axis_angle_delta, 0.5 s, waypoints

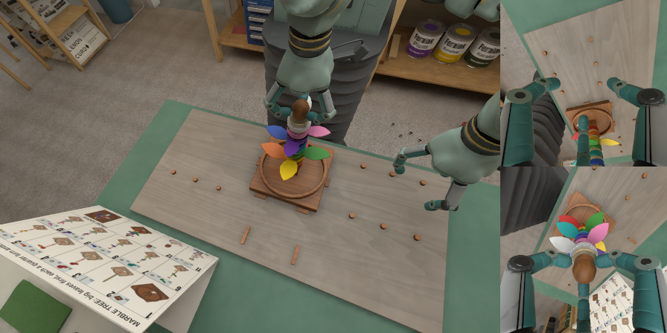R 407 28 289, 0 0 -100, 100 7 0, 37, tips 0 -27 132, 23 13 132, -23 13 132. L 437 301 211, 0 0 -100, 97 26 0, 80, tips 0 48 147, 41 -24 147, -42 -24 146. Base. Camera 734 94 684, -40 -25 -88, -37 92 -10

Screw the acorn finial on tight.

right position: 0.0 0.0 0.0; rotation: 0.01 0.01 1.00 30.9; gripper: 1.3; thumb: 0.0 1.1 -0.4; index: -1.2 -0.7 -0.6; middle: 1.2 -0.8 -0.6
left position: 0.0 0.0 0.0; gripper: 8.0; index: 0.0 0.0 0.0; middle: 0.0 0.0 0.0
base: 0.0 0.0 0.0
